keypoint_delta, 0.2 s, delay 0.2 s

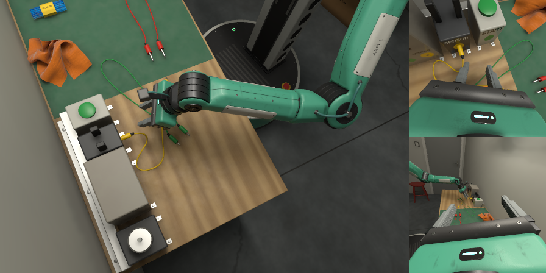R -210 488 924, 10 8 -99, -92 -38 -12, 110. L -75 823 319, -59 81 1, 2 -1 100, 41. Base. Camera 1706, 10 95 30, 99 -11 0

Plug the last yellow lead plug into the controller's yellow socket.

L506504501546499562488501569 B500500500
